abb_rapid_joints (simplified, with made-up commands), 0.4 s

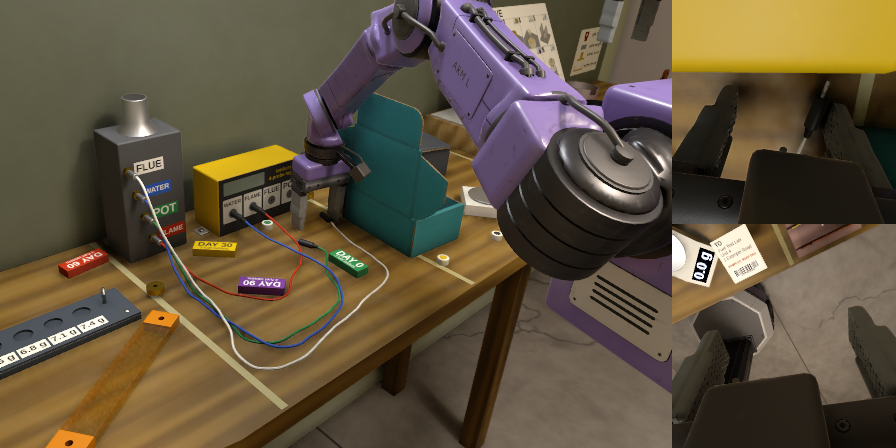R joints 144 55 51 76 67 132 146, 510 -418 344, 0 0 -100, 0 -100 0, 94. L joints 116 -12 -1 66 22 -53 24, 630 159 15, 9 0 -100, 9 -100 1, 68. Torso joints 740. Base. Camera -190 642 510, 74 -48 -47, -51 -86 7
T_ROB_R: MoveAbsJ [144.2,55.2,51.1,76.2,66.8,132.4,145.6], v10, fine, tool0;
T_ROB_R: g_MoveTo 94.0;
T_ROB_L: MoveAbsJ [116.2,-12.0,-1.3,65.7,21.7,-52.9,24.2], v10, fine, tool0;
T_ROB_L: g_MoveTo 68.0;
Set_torso [740.1];
Set_base [0.0,0.0,0.0];

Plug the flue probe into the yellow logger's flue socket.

T_ROB_L: MoveAbsJ [115.8,-12.0,-1.3,65.5,21.6,-52.6,23.9], v10, fine, tool0;
